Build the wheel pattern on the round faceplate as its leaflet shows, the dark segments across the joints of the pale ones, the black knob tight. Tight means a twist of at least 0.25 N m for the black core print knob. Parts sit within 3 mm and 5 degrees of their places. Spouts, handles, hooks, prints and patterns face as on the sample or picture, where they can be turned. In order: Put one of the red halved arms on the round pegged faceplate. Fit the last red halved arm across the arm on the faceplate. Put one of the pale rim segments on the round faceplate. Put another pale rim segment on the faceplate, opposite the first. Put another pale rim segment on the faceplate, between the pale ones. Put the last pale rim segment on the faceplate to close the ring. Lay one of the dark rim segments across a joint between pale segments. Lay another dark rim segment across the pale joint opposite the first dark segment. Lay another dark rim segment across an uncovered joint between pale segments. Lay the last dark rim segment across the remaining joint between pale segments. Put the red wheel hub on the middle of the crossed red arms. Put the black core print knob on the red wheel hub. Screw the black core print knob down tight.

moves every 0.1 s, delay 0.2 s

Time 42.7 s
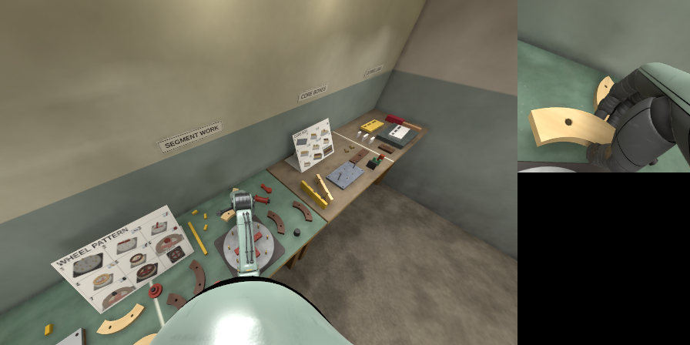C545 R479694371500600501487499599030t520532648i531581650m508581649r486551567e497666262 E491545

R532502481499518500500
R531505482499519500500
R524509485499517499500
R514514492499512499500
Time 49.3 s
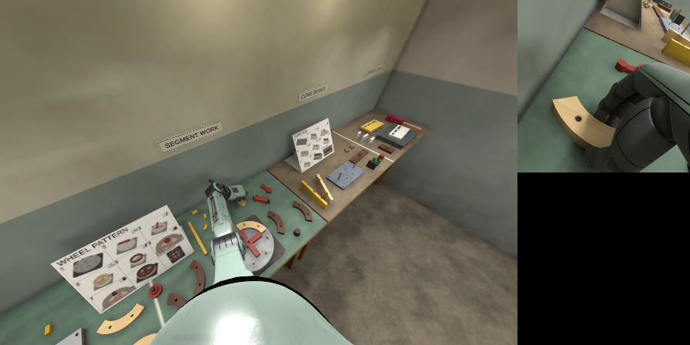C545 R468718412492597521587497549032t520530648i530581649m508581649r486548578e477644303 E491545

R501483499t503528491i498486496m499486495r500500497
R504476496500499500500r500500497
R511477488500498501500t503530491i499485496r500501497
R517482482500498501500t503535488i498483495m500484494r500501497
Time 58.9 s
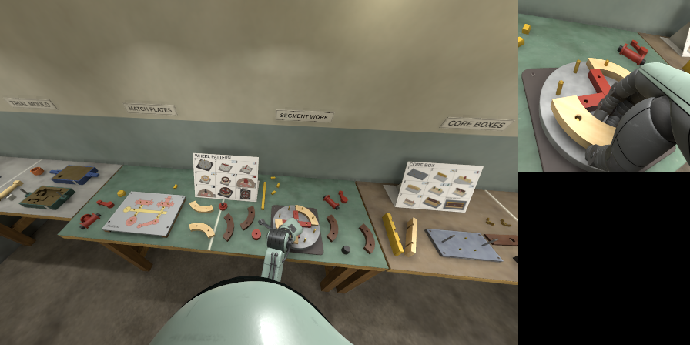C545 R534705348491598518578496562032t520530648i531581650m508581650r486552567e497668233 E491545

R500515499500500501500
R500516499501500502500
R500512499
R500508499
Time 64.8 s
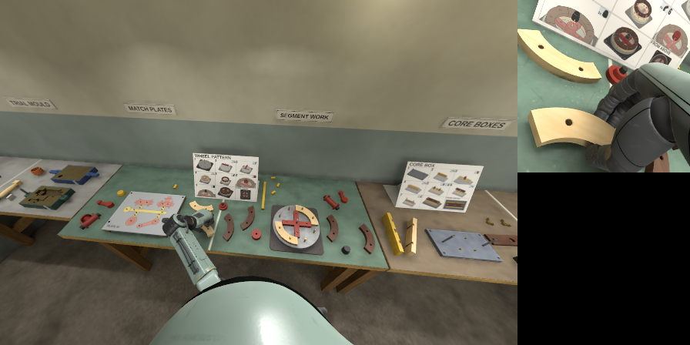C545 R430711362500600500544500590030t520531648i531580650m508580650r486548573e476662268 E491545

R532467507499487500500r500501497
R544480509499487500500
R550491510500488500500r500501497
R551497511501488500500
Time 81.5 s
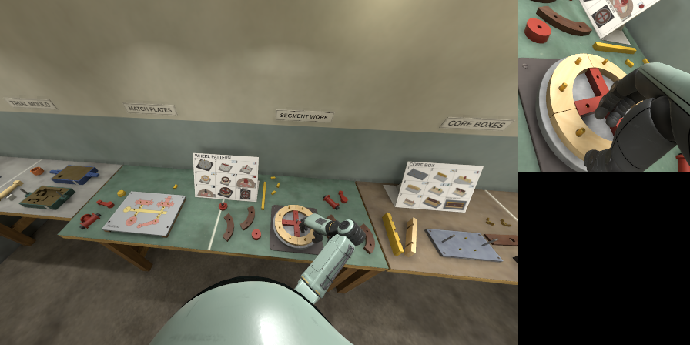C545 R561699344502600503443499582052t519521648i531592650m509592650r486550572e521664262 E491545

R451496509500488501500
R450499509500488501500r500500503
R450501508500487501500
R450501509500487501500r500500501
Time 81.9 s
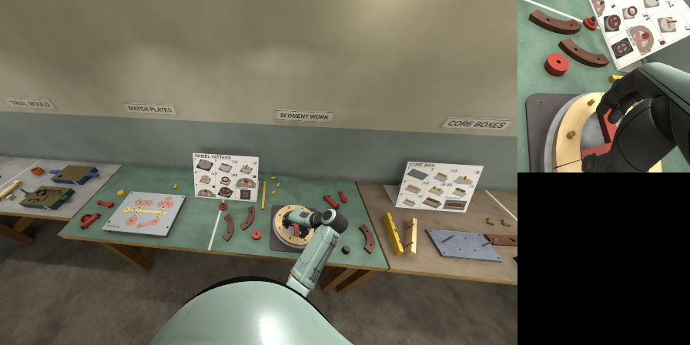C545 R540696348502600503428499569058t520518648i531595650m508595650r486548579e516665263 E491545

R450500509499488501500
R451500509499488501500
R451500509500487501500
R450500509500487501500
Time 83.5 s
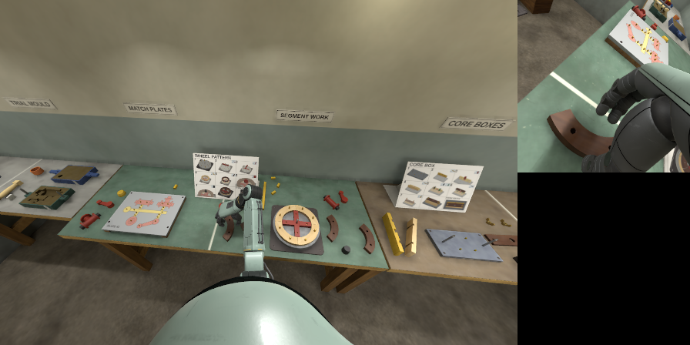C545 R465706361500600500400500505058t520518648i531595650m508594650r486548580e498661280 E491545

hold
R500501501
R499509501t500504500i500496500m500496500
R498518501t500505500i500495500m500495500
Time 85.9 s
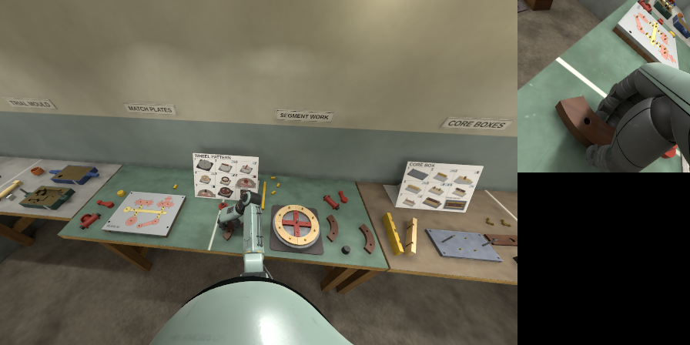C545 R464713361500600501400500510031t519530648i531580650m508581649r486549571e498661278 E491545

R507466498500517500500t504536487i497480493m499482493r500501497
R515466496500518500500t504540485i497478493m499481492r500501498
R523472494500518500500r500502498
R530483492499519500500
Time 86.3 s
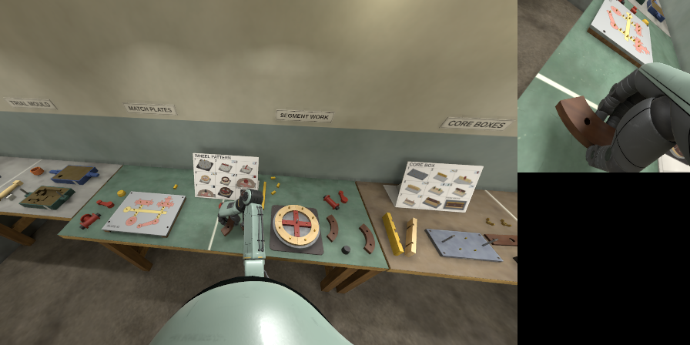C545 R469699360500600501406500535031t519530648i530580650m508581649r486551568e499664272 E491545

R535493491500519500500
R537498491500519500500
R537499490500518500500
R537499491500518499500
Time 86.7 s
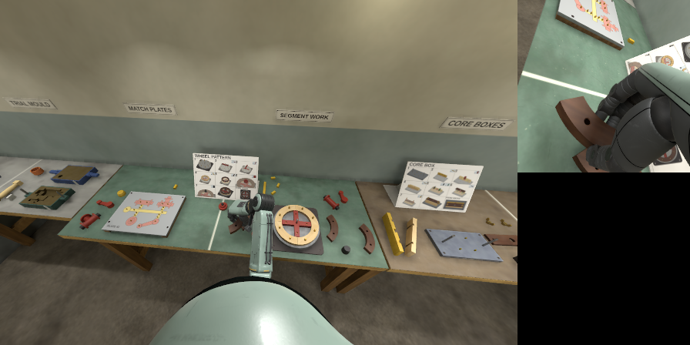C545 R482695357500600501419499558031t519530648i530580650m508581649r486552567e502666262 E491545

R538499491500519499500
R538499490500519499500
R537499490499519499500
R537499491499518499500
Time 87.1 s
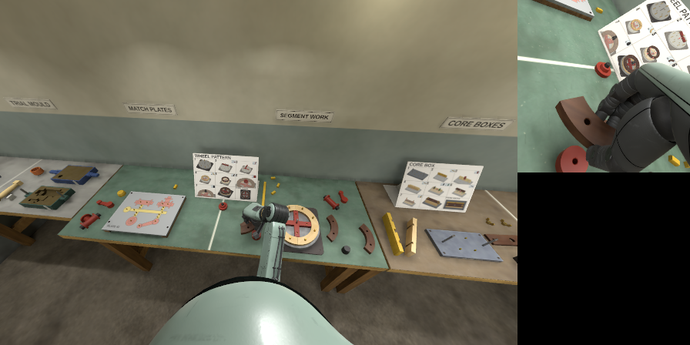C545 R499695352500600501439499579031t519530648i530580650m508581649r486552567e502668253 E491545

R537499491500518499500
R537499491500519499500
R538498491500519499500
R538499490500518499500
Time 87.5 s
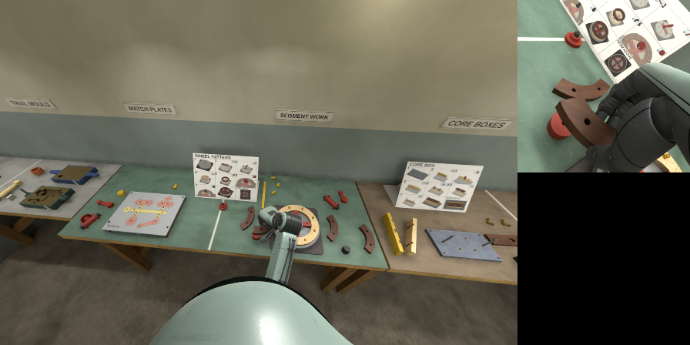C545 R515694348500600501464499593031t519530648i530580650m508581649r486552567e502668247 E491545

R537499490500518499500
R537499491500519499500
R537500491499519499500
R537503491499519499500
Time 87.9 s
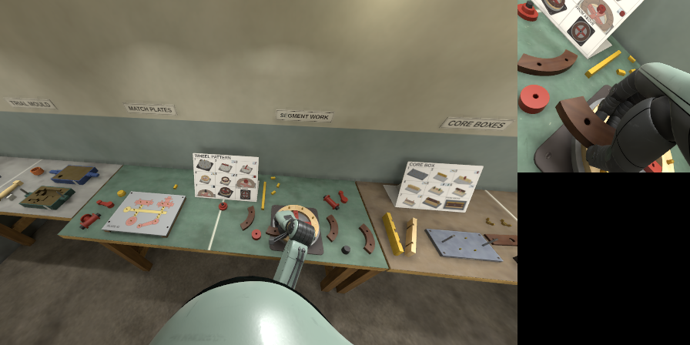C545 R532693344500600501492499600031t519530648i530580650m508581649r486552567e501668243 E491545

R535506492500518499500
R524511494500514499500
R512513497500510499500
R504509499
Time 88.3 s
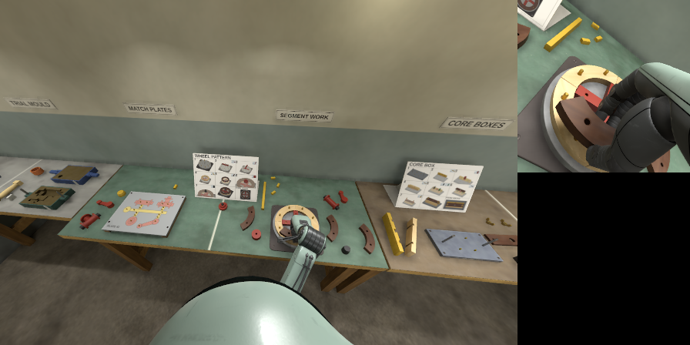C545 R546696340500600500519500598031t519530648i530580650m508581649r486552567e500668242 E491545

R500503500
hold
hold
R500501500500500498500
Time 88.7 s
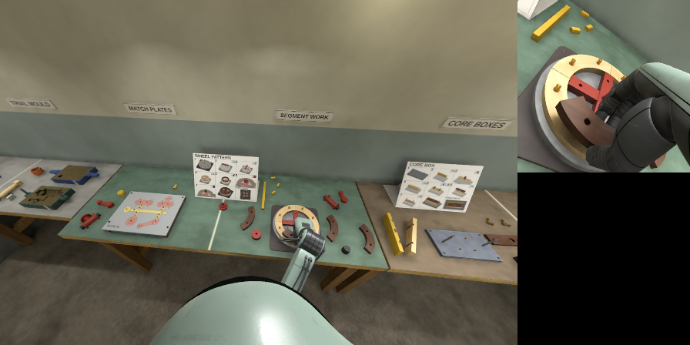C545 R547698340501600500523499597031t519530648i530580650m508581649r486552567e500668241 E491545

R499503500
R499505500t503539485
R499506500
R500506500
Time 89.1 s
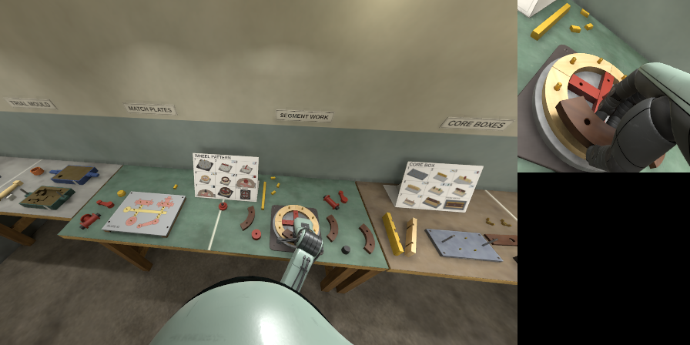C545 R547700340503600500523499597031t519530648i530580650m508581649r486552567e499668240 E491545

R500505501
R500506501500500499500
R500508500
R500512500
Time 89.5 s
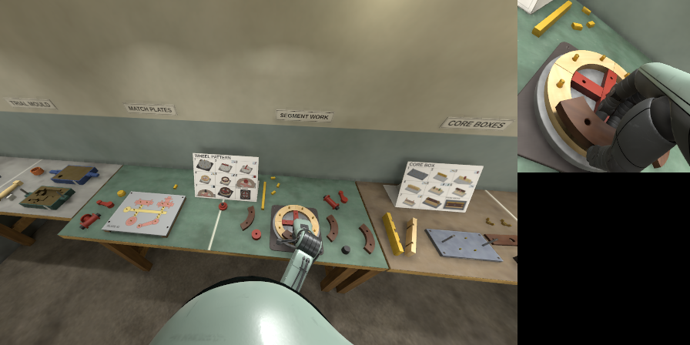C545 R547703340503600500523499597031t519530648i530580650m508581649r486552567e499668240 E491545

R500514500
R500509500
R500507499
hold
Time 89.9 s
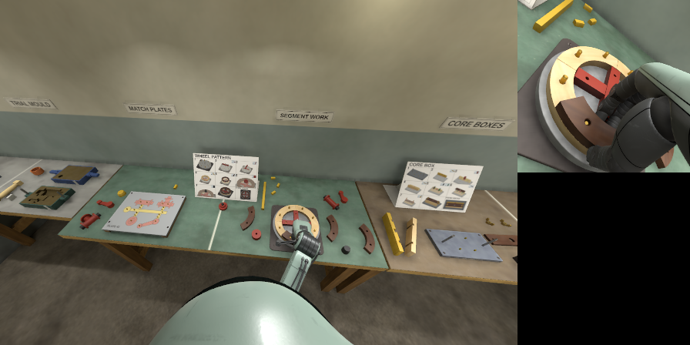C545 R547705341504600501523498597031t518530648i530579650m508581649r486552567e498668240 E491545

hold
R500505500t501521495i500489497m500490497
R500503500t500501500i500499500m500499500
R500502500t500499500i500501500m500501500
R500499500
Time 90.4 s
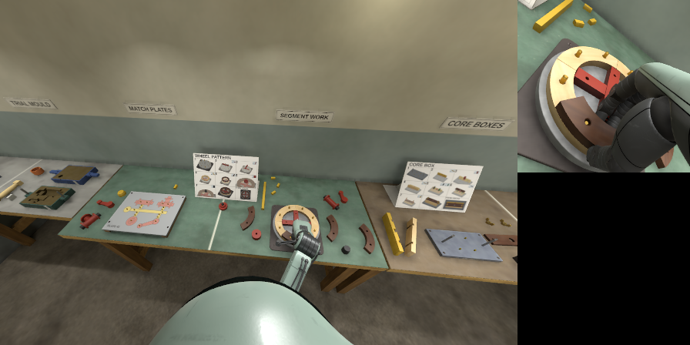C545 R547705341503600501523498597032t518529648i530580650m508581649r486552567e498668239 E491545

R500493500t500500499i500501500m500501500
R501486500i500501500m500501500
R504479500500504500500t500496500i500505500m500505500r500500501
R511477501500508500500t501493501i500509500m500509500r500498505
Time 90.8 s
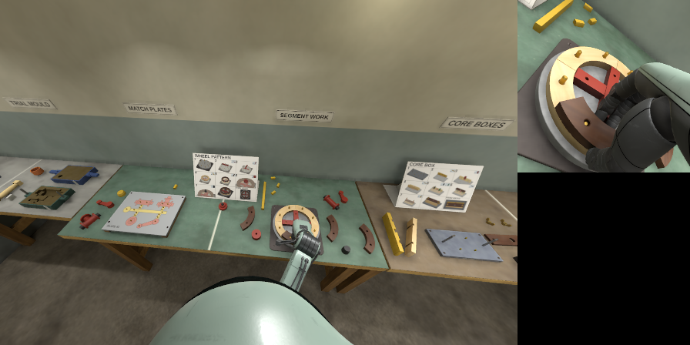C545 R547702340503600500523499597036t518527648i530582650m508583649r486552567e499668240 E491545

R523483501499513500500t501491501i500511500m500511500r500498506
R534491502499516500500r500499506
R539496502500517500500r500499507
R540499502500518500500r500499506
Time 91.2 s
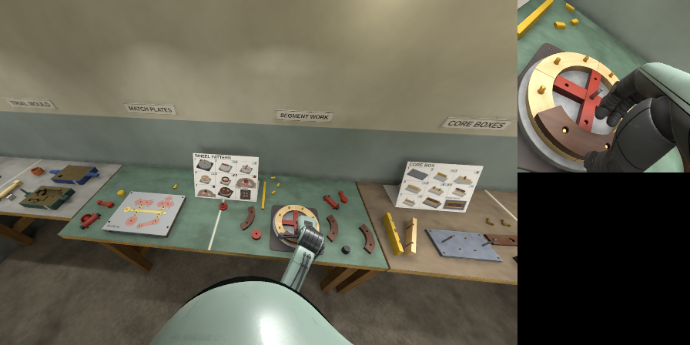C545 R555695341503600499537499593053t519520649i530591650m508592649r486550572e503668245 E491545

R540501502500518500500r500498505
R540501502500518500500
R540501502500518500500
R540501502500518499500
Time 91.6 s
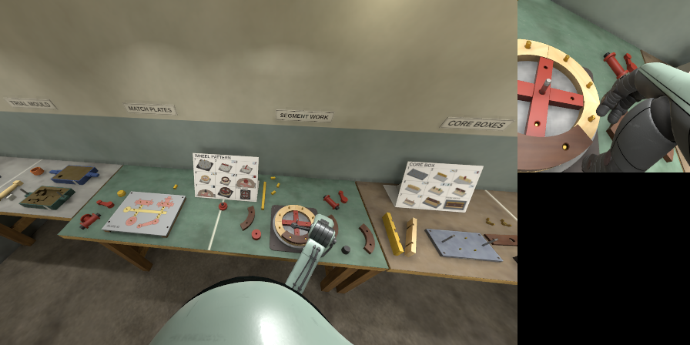C545 R575695341502600499564500577057t519518649i530594650m508595649r486548579e509667252 E491545

R540501502500518499500
R540501501500518500500
R539501502500518500500
R539501502500518499500
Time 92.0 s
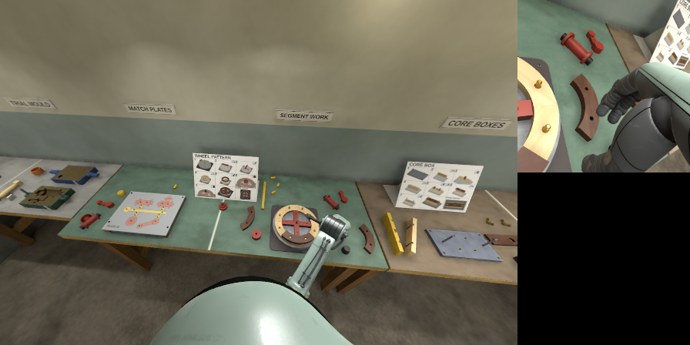C545 R590695342501600498580500559057t519518649i530594650m508595649r486548579e517665260 E491545

R540501502500517499500
R540501502500517499500
R540501502500518499500
R540501502500518499500
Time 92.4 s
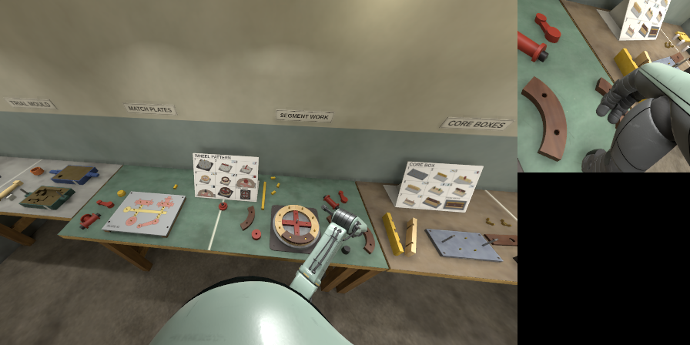C545 R608696343500600498593501536057t519518649i530594650m508595649r486548579e526661269 E491545

R539501502500518499500
R539501502501518499500
R540502502501517499500
R539504502500517500500
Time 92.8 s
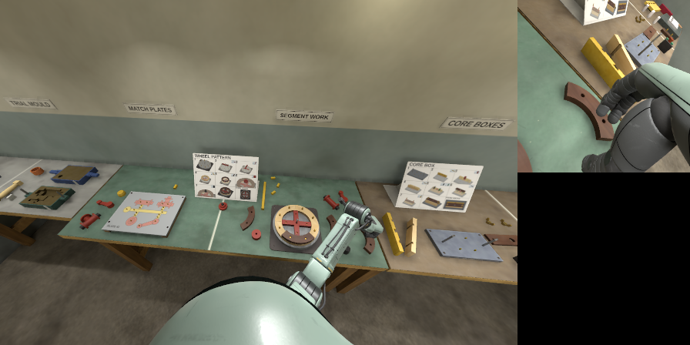C545 R626696343500600499600501508057t519518649i530594650m508595649r486548579e538653278 E491545

R531511502500516500500
R525517502500515499500
R517520501500513499500
R509518500500510499500
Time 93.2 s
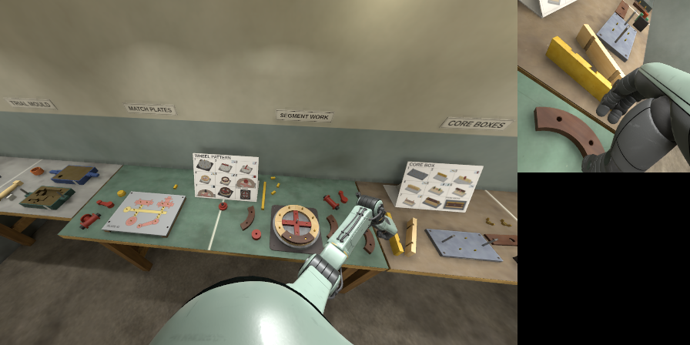C545 R643701344499600499598501480057t519518649i530594650m508595649r486548579e549642287 E491545

R502515500500506499500
R500507500500503499500
hold
hold
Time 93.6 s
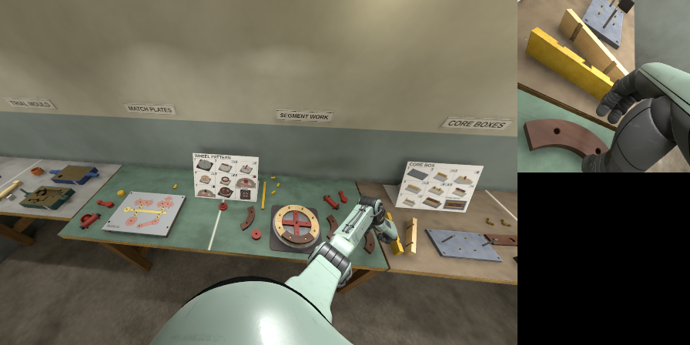C545 R645707344499600499595501470057t519518649i530594650m508595649r486548579e553637291 E491545

hold
R500510500t500503500i500497500m500497500
R501520500501500500500t500505500i500495500m500496500
R502523499t500505500m500496500
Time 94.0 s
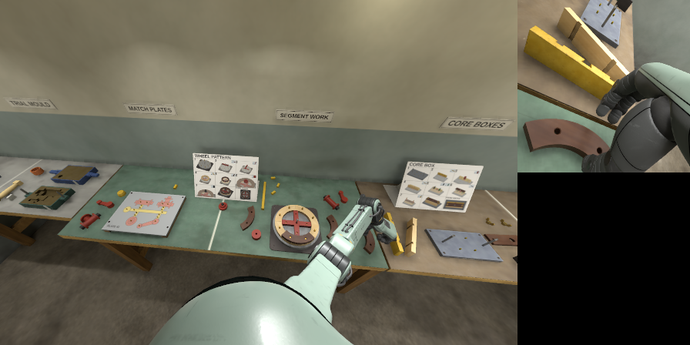C545 R646708344500600499595500469056t519518649i530593650m508594649r486548579e553637291 E491545

R502521499t500505500i501495500m500496500
R501516499t500504500i501495500m500496500
R501510500t500504500i500495500m500496500
R500505500t500504500i500494500m500496500
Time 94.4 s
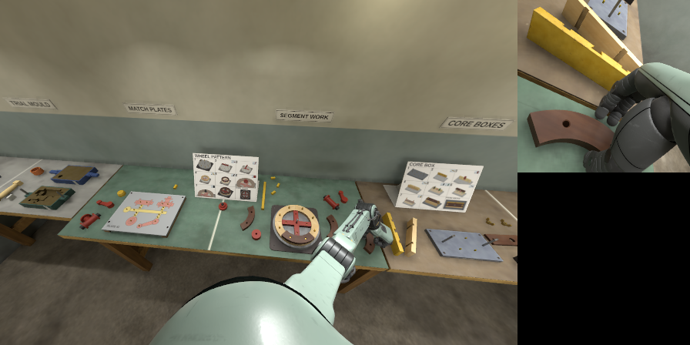C545 R646717344500600500595500469045t520524649i531587650m508589649r486548579e556633293 E491545

R500502500t500504500i500494500m500496500
R500501500t500504500i500494500m500496500
Rt500504500i500499500m500496501
Rt500499500i500501500m500496501
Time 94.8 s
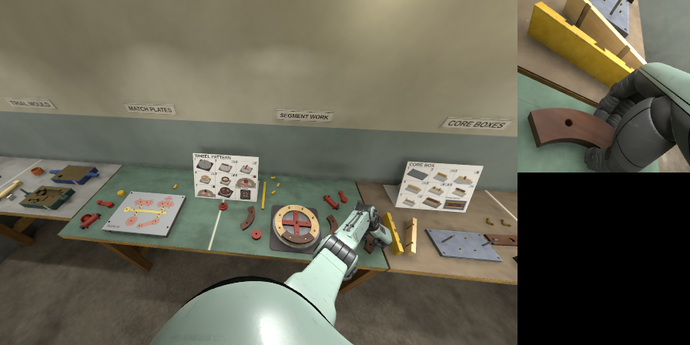C545 R647719344500600500595500469036t520528649i531581650m508584649r486548579e557632294 E491545

Rm500495500
Rt500502499i500497499m500499499
Rt501519496i499490498m500493497r500500499
Rt503534490i498483495m500487495r500500496
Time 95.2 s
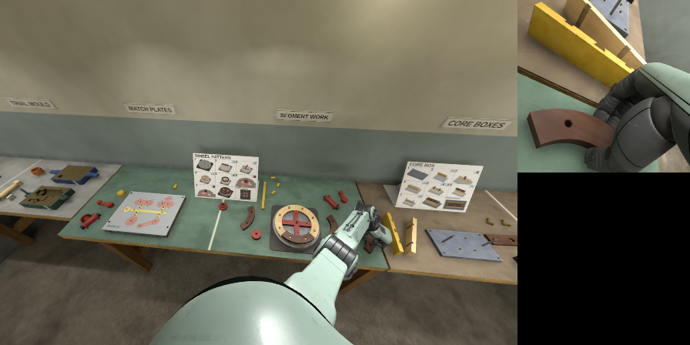C545 R647719344500600500595500469034t520527649i531581650m508581650r486548579e557632294 E491545

R500496500t505544483i497478493m499481492
R500491500500499500500t505542484r500500496
R500483500500496500500i497477493m499480492r500500497
R499477500500493500500r500500497
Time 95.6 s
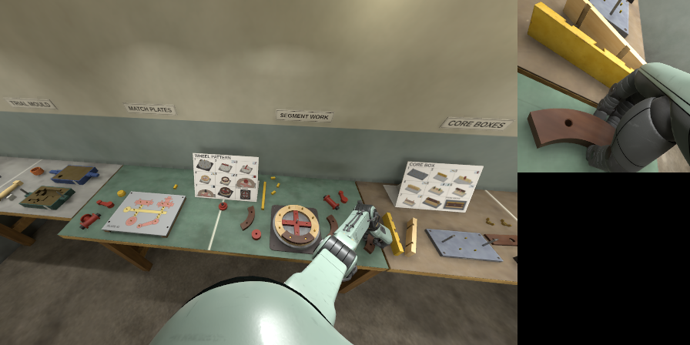C545 R647717344500600500595500470030t519531648i531580650m507581650r486548575e556634293 E491545

R496471501500490500500i497477492r500501497
R493469503500488500500r500501497
R488471505500486500500
R479473510500484501500r500501497
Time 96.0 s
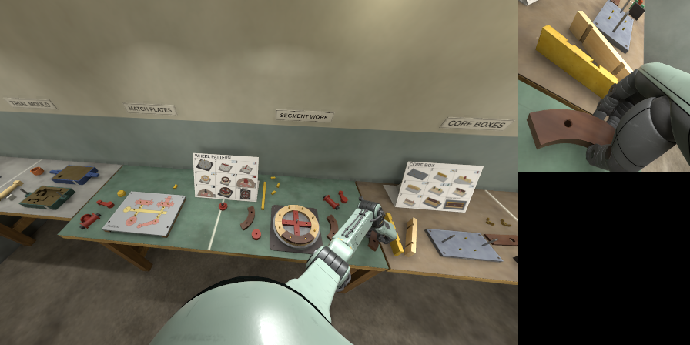C545 R645705344500600500599500484030t519531649i532579650m508580650r486549572e550642287 E491545

R471479515500483501500
R465488517500483500500
R462496518500482500500r500502498
R461499519500482501500
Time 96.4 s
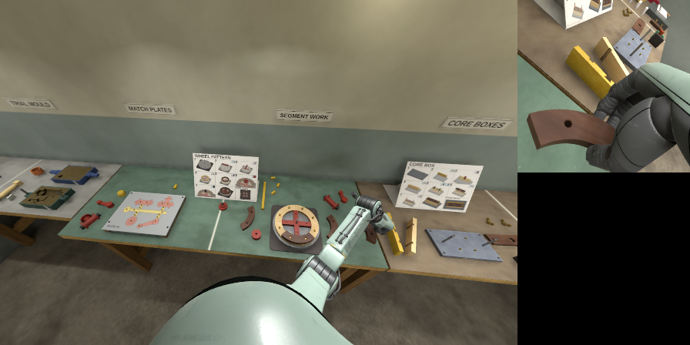C545 R633696350500600500600500509030t519531649i532579650m508580650r486550569e542649283 E491545

R461499519500482501500
R461499519500482501500
R461499519500482501500
R461499519500482501500
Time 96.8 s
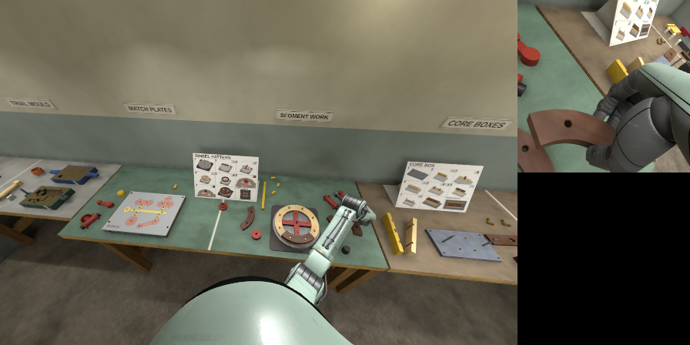C545 R615695359500600500593500537030t519531649i532579650m508580650r486552567e533654280 E491545

R461499519501482501500
R461499518501482501500
R462498518500483500500
R462498519500483500500
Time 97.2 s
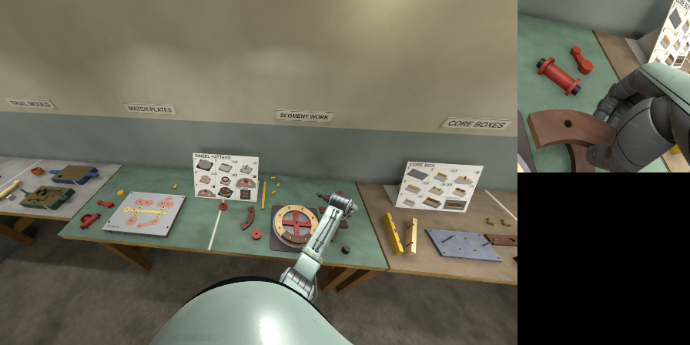C545 R598695367500600500579500561030t519531649i532579650m508580650r486552567e527657278 E491545

R461499519500482501500
R461498519500482501500
R461498519500482501500
R461499518501482501500
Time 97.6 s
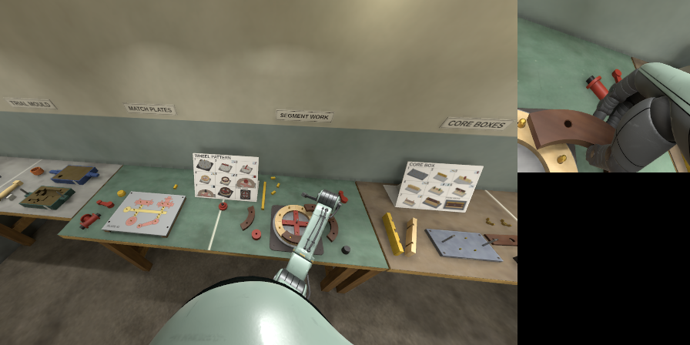C545 R581694376500600499559500580030t519531649i532579650m508580649r486552567e523659278 E491545

R462500518501482501500
R462503518500482501500
R467507516500484501500
R479512510500488501500
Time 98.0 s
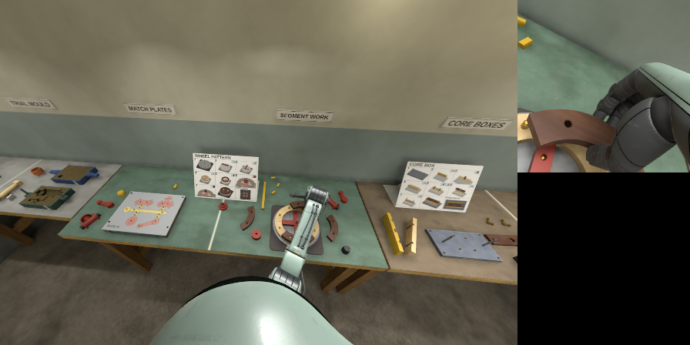C545 R562695385500600499532501595030t519531649i532579650m508580650r486552567e520658280 E491545

R490512505500492501500
R497507502t506542483
hold
hold
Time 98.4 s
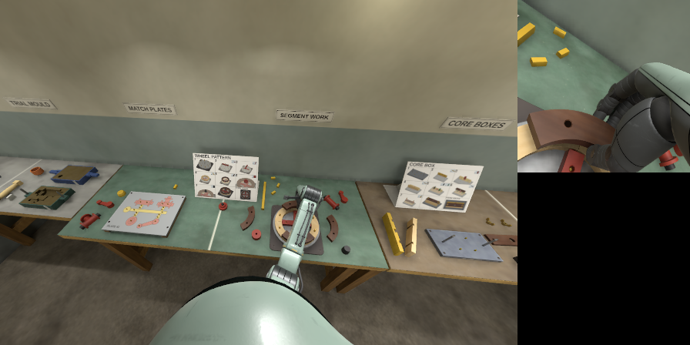C545 R557699387500600499522501598030t519531649i532579650m508580650r486552567e519658281 E491545

hold
R501501501502501501500
R502503501503502502500
R501504500
R500505500
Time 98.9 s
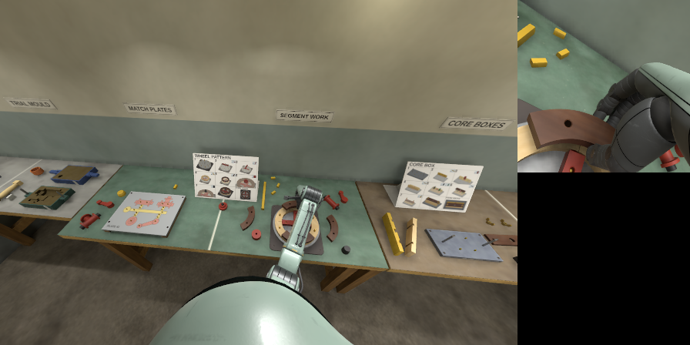C545 R558699387498600501524499597030t519531648i532579650m508580650r486552567e519658280 E491545

R500506500
R500506499
R500507498500501500500
R500509499
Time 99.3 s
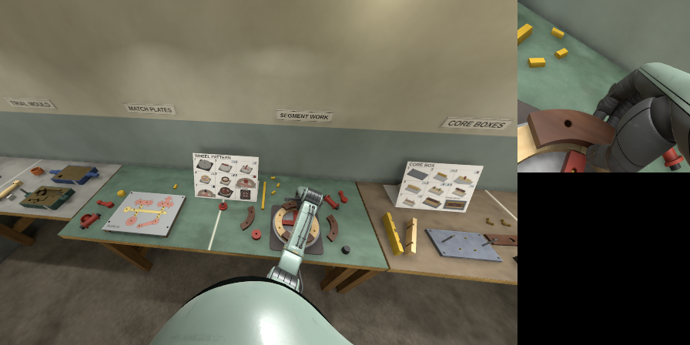C545 R558702387498600502524499597030t519531648i532579650m508580650r486552567e519659280 E491545

R500513499500500501500
R500515500
R500510500500500500500
hold
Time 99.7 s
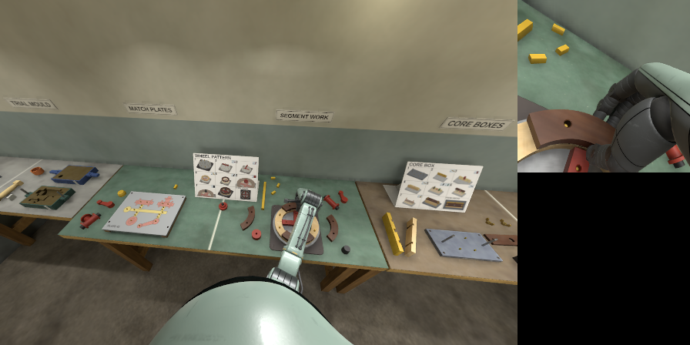C545 R558705387497600502525499597030t519531648i532579650m508580649r486552567e519659280 E491545

hold
R500506500t502522494i498489497m500490496
R500503500t500501500i500500501m500499500
R500501499t500499500i500501500m500501500
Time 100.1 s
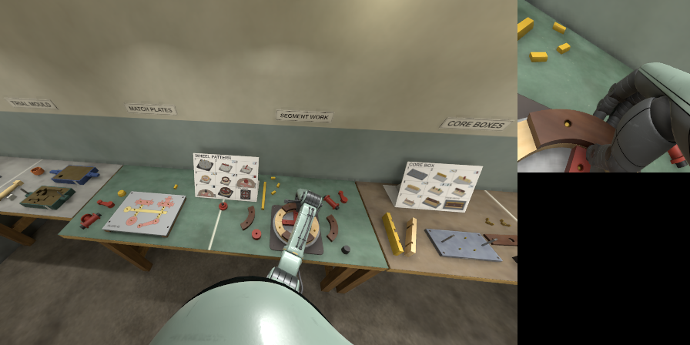C545 R558705388497600502525499597030t520531648i532579650m508580650r486552567e519659280 E491545

R500499499
R500494499t500500499i500501500m500501500
R500487500t500499500i500501500
R499480500500497500500t500496500i500504500m500504500r500500501
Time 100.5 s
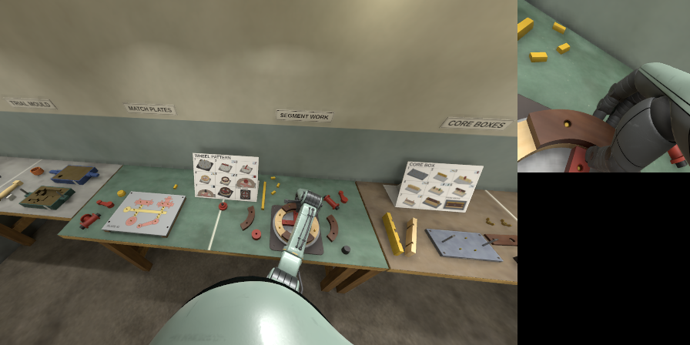C545 R558704387497600502525499597035t519528648i532582651m508583650r486552567e519659279 E491545

R497477499500494500500t500493500i499507499m500508499r500498505
R488484497500490500500t500492500i499510499m500511500r500499506
R477494496500486500500t500492500i499509499m500509500r500499506
R470502494499485500500t500495500i500506500r500499506
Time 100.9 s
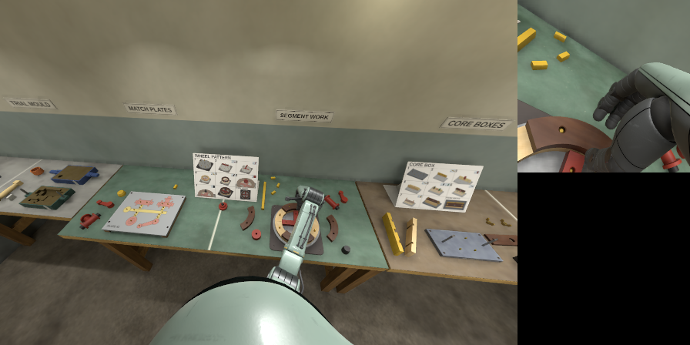C545 R555696386497600502516499599048t519522648i531589650m508590649r486550571e519659280 E491545

R469506494499486500500m500501500r500499506
R475506495500488500500r500498505
R484504497500492500500
R492503498500496500500
